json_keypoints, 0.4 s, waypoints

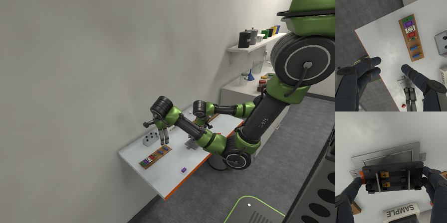R 521 50 911, 20 14 -97, 10 98 16, 115, tips 0 -66 146, 12 66 147, -12 66 147. L 524 350 1065, 0 0 -100, 88 -47 0, 40, tips 0 29 146, 12 -28 147, -12 -28 147. Base. Camera 11 747 1611, 64 -57 -51, -70 -71 -9
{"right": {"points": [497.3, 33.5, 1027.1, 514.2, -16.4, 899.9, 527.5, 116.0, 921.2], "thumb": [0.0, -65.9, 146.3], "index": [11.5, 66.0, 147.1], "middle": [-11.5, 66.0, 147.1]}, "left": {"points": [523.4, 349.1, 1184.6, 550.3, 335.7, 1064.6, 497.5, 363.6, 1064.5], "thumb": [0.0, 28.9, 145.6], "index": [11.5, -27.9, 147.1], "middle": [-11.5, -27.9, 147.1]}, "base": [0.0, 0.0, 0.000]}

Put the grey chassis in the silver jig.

{"right": {"points": [522.0, 54.2, 1007.7, 521.0, -3.8, 886.8, 521.7, 116.1, 888.7], "thumb": [0.0, -49.3, 149.2], "index": [11.5, 51.4, 149.2], "middle": [-11.5, 51.4, 149.2]}, "left": {"points": [523.5, 349.3, 1184.4, 550.4, 335.9, 1064.5, 497.6, 363.8, 1064.4], "thumb": [0.0, 29.0, 145.5], "index": [11.5, -28.0, 147.0], "middle": [-11.5, -28.0, 147.0]}, "base": [-0.1, 0.0, 0.000]}
